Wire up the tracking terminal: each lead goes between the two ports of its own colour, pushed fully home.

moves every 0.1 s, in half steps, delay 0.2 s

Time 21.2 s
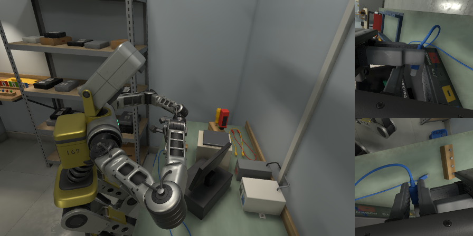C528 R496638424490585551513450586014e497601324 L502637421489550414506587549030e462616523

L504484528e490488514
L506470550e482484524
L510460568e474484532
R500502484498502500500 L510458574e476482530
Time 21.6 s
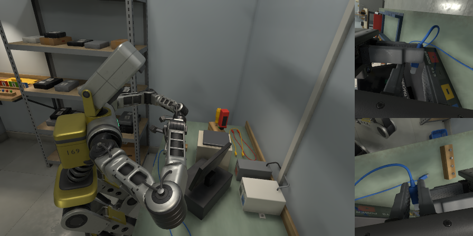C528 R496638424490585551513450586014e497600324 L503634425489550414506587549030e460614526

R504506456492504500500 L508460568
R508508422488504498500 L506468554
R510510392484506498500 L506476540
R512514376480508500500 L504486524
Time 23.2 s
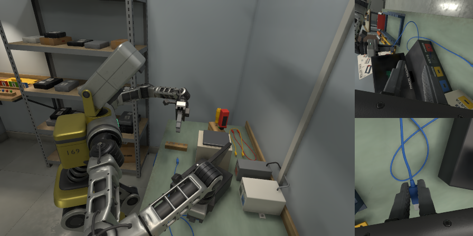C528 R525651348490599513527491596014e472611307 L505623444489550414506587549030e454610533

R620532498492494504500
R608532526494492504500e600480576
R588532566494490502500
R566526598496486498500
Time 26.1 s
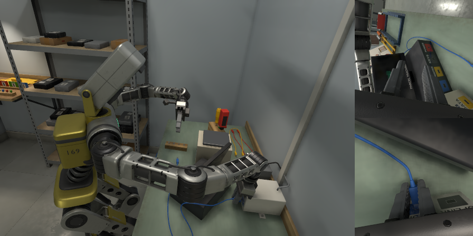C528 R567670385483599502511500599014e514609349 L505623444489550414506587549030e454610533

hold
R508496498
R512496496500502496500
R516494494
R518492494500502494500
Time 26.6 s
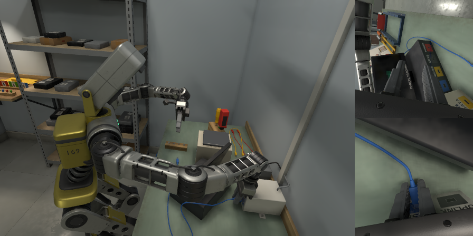C528 R568670385483598502511500599014e514609349 L505623444489550414506587549030e454610533

R522490492
R524488490
hold
R520488492
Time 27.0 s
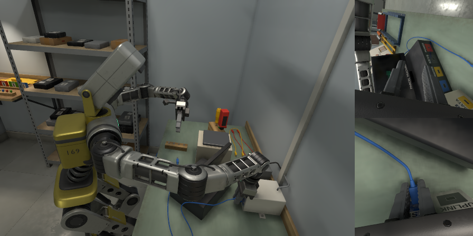C528 R569670385482598502511500599014e515609351 L505623445489550414506587549030e454610533

hold
hold
hold
R506496496500502494500
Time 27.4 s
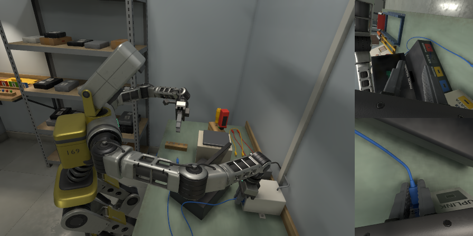C528 R569670384482598502511500599014e515609351 L505623445489550414506587549030e454610533

R498500500500502496500
R496502502
hold
hold
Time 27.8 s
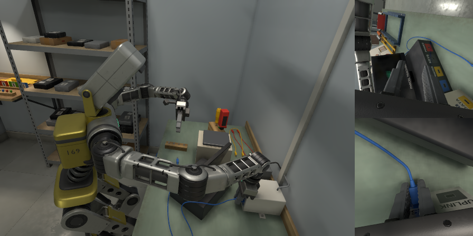C528 R569670385484599503512499599014e514609350 L506623444489550414506587549030e454610533

R498500500500498502516
R500498498
hold
R502500500
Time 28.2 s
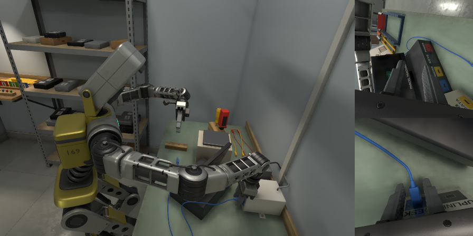C528 R569670385484599502511499599030e514609350 L506623444489550414506587549030e454610533

hold
hold
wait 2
R500484500 L496514480504504498497
R500468494500500500503 L492530456508510494491
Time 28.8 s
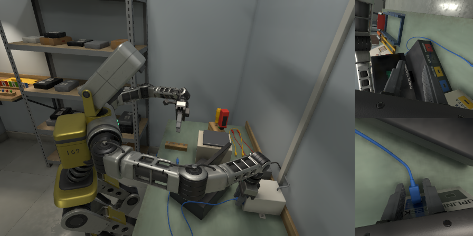C528 R569670384483599502511499599030e515609351 L506623444489550414506587549030e454610533

R496456474 L490544432512516492500
R490450450e482472462 L488554418516518488493
R482458422500502500500 L486558410516520486500
R472468400502502500500 L486558410516520484495
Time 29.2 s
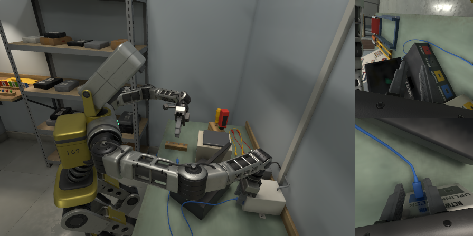C528 R569663381483599502511499599033e513605346 L504631433484556419515583554013e461610525

R464476392504506498500 L488558412514520484500e544498428
R458474396504508498500 L488556412512522482493e538498424
R450472406506510496500 L488560416510520482500e532506422
R438472416508510494500 L490566422508518482500e526516426
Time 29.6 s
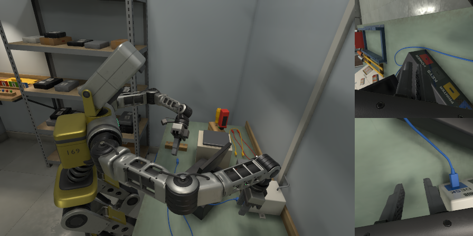C528 R562656359485599505514497599033e502604329 L501643414479567429533573559000e471610509

R418468440510510494500 L492570442506514486500e516526444
R404464470510508492500 L494572466504510492500e508526464
R396466498510506492500 L498562486500504496500e502528484
R394464516510504492500 L500542496
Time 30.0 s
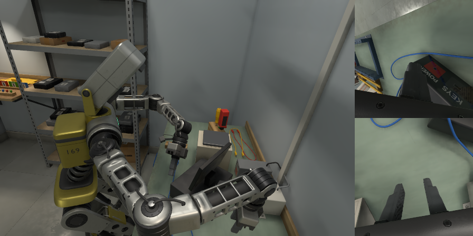C528 R549650344490599511520491597033e487605316 L499656400478573435548566558000e475614498

R392464526510504492500 L500520500
R394466528510502494500
R404470526510502494500 L500500500
R416474522510502494500
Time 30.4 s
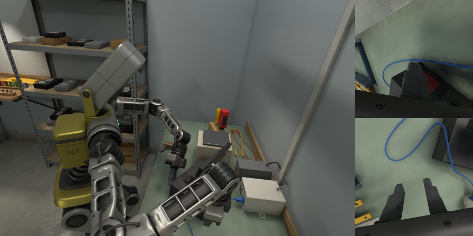C528 R523642347498598520523481595033e463615304 L499666398478573436550565557000e475618495

R436480516508502496500e450510494
R456486512e462496494
R478492508
R494496504502500502500
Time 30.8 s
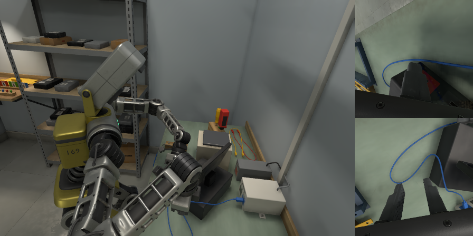C528 R507637351504597525524475594033e451618303 L499666398479573436550565557000e475618495

hold
hold
L506500496
L510500490500498500500
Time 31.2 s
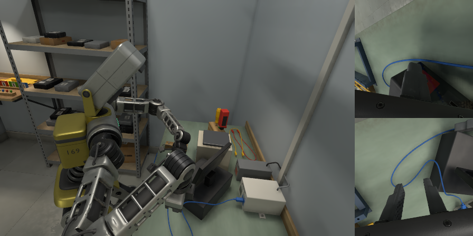C528 R505636352503596526524474593033e451617303 L499666398479573436550565557000e475618495

L514500478500492500500
L522498468500484498500
R502502498 L534496458498480498500
L540498456498478496500
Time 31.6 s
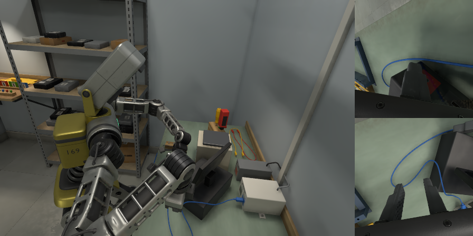C528 R505636352503597526524474594033e451617303 L499666396479574436548565559000e475618492

L542498458496478496500
L544496462496480494500
L544496470496484494500
L538496478
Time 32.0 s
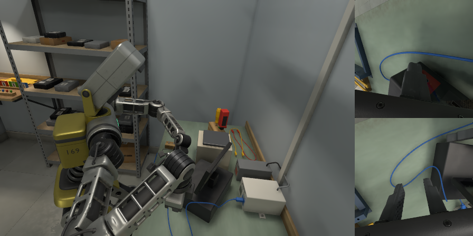C528 R505636352503597526524474594033e451617303 L503667389486574435540565565000e476617486

L528498486496492496500
hold
L520498494
hold
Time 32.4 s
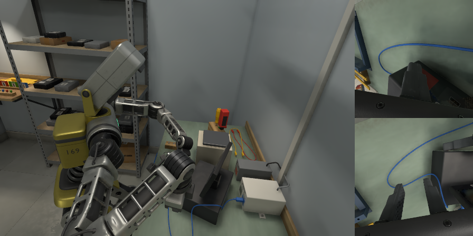C528 R505636352503596526524474594033e451617303 L507666385489574434538565566000e477617483

hold
hold
R504498520500494496500 L498476502
R506494542502488492500 L486452512500494496500
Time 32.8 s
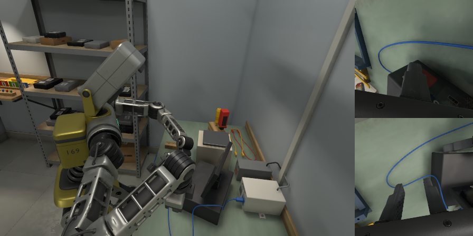C528 R505636352503596526524474594033e451617303 L507666385490574434538565566000e476617483

R506488566502484490500 L476442540504484498500
R504484580502480488500 L478444570508470498510
R506482588502478486500 L480462594512458500507e470394584
R506482588504478486500 L476484606516452502500
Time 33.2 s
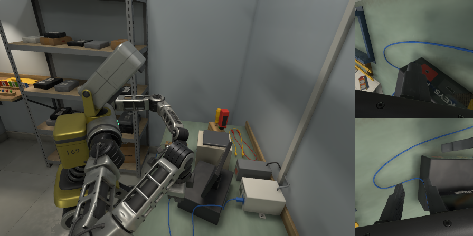C528 R506633365507596528511472595033e459614303 L504655394500576435530562573010e475604495

R506484588506478488500 L474494612516450504503
R508486588506478488500 L472496614516450506506
R508490590506478488500 L472498614516450508500
R506494590506478488500 L470498612514450510500e436426538
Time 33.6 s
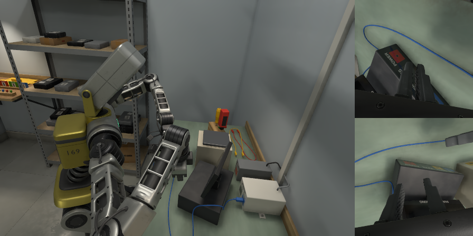C528 R508630384511594532492469595033e474609308 L498652418520583448500553585010e464581510

R506498590508478488500 L470498612514450512500
R506502590510478488500 L470496614514448512504
R506506590510478488500 L470496614512448514500
R506508588510478488500e554480546 L468498614512450514500e432474542
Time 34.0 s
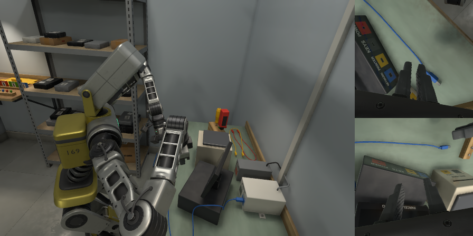C528 R509629404513591539473465590033e488604316 L492651442531589466464543582014e449568519

R506514588510478490500e550482548 L466498614510450516500e432480540
R504516588510478490500 L466496612508448516505e430490544
R504520588510478490500 L466496610506448518500
R506522586510480490500 L466496610506450518500e430532560
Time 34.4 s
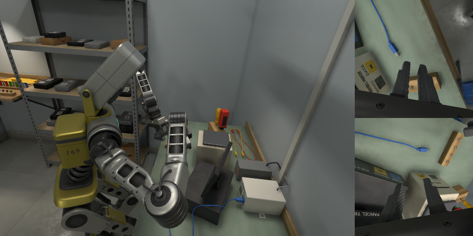C528 R510632424513587547456462581033e500600327 L485650467530594484431533564019e434564529

R506524586512480492500 L466496608504450518500e430558572
R504524586512480494500 L466498608502450518504e432570566
R504520576512482494500 L468498598500454518500e436562550
R504518566510484494500 L472496584498460516500e442554538
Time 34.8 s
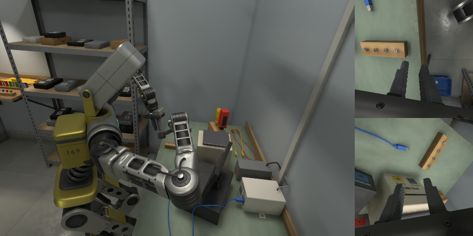C528 R511637443510582556441459570033e509602341 L477649490522597495409523534023e418575543

R502514550508488496500 L478498564500470512500e458540524
R502510534506492498500 L486500546500478508500e472522512
R502504516 L492500524
hold
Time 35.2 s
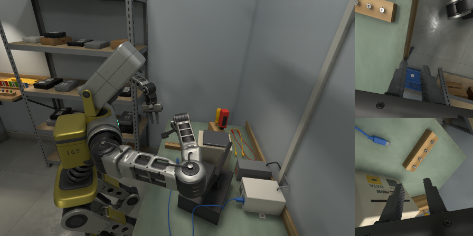C528 R512641455507579562434457562033e514604349 L473649505515599498402515511023e408584549

R500500500
hold
L500498500
R500492500e500490500 L500492500e502490500
R500480500e500476500 L502480500e502478500
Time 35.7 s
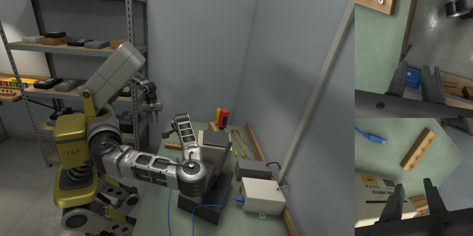C528 R512641455507578562434457561033e514604349 L472649506514599499402514510023e407584549

R500466500e500464500 L500466500e502466500
R500454500e500456500 L500454500e500458500
R500446500e500450500 L500446500e500452498
R500448500e500452500 L500448500e500454498
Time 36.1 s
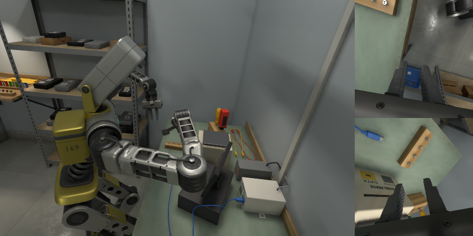C528 R512633455507578562434457561033e514597350 L472641506514599499402514510023e407577549

R500452500e500456500 L500454500e500456500
R500456500e500456500 L500456500e502456500
R500456500e500456500 L500456500e502456500
R500456500e500456500 L500458500e502456500
